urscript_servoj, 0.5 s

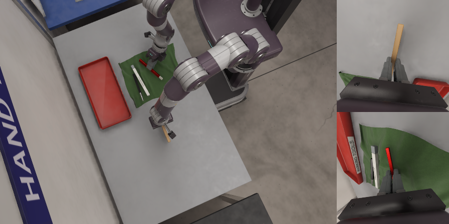R joints -25 54 30 110 -1 -46 -90, 402 -27 26, 47 24 -85, -76 -37 -53, 8. L joints 12 47 24 88 0 21 -101, 460 271 73, -1 0 -100, 100 1 -1, 12. Torso joints 788. Base. Camera 514 528 1462, -7 -21 -98, -93 38 -1
servoj([-0.4321, 0.9394, 0.5305, 1.9143, -0.0227, -0.8041, -1.5773]) # right
rq_move(233) # right
servoj([0.2029, 0.8223, 0.4223, 1.5291, 0.0021, 0.3725, -1.7666]) # left
rq_move(222) # left
set_torso([0.788])
set_base([0.000, 0.000, 0.0000])

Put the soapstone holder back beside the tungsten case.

servoj([-0.4287, 1.0048, 0.6336, 1.8847, -0.0227, -1.1283, -1.5841]) # right
rq_move(255) # right
rq_move(255) # left
